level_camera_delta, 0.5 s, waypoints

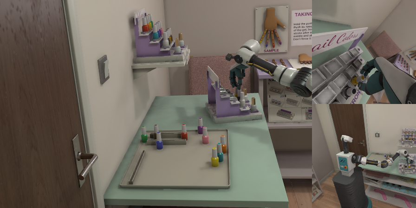R 354 556 1884, 0 100 0, -32 0 95, 23, tips 15 28 125, 24 66 126, 6 66 125, -10 40 65, -21 39 59. Base. Camera 691, -3 31 95, 100 8 0

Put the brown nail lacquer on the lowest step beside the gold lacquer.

R435397340502462501501t499500500i500500500m500500500r500500501l500500501
